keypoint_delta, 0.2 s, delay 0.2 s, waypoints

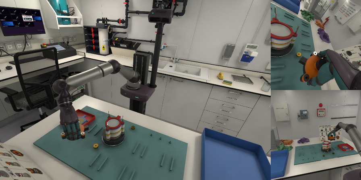R -282 530 506, 0 100 -1, 55 -1 -84, 84, tips 15 1 125, 21 99 126, 4 100 126, -13 95 121, -27 96 106. Base. Camera 661, 3 47 88, 100 -6 0

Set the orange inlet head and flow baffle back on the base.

R550409516499498484505500522t502550492i498472502m501485500r500495501l500500500 B500500500
